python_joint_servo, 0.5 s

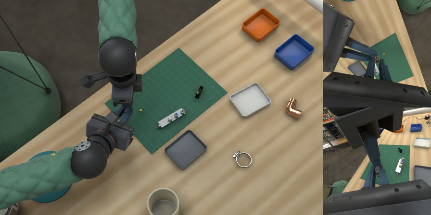R joints 87 53 -87 94 -37 54 -68, 837 -164 124, 0 89 -45, 100 0 0, 11. L joints 109 10 -104 78 110 -83 85, 837 -143 149, 0 0 -100, -34 94 0, 13. Torso joints 508. Camera 1171 -609 1201, -21 41 -89, 92 38 -4
right.servo_j([1.516, 0.918, -1.511, 1.645, -0.645, 0.943, -1.181])
right.gripper.move(0.011)
left.servo_j([1.907, 0.168, -1.819, 1.363, 1.928, -1.457, 1.485])
left.gripper.move(0.013)
torso.move(0.508)

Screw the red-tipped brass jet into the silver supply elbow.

right.gripper.move(0.000)
left.servo_j([1.907, 0.168, -1.818, 1.363, 1.927, -1.456, 1.486])
left.gripper.move(0.000)
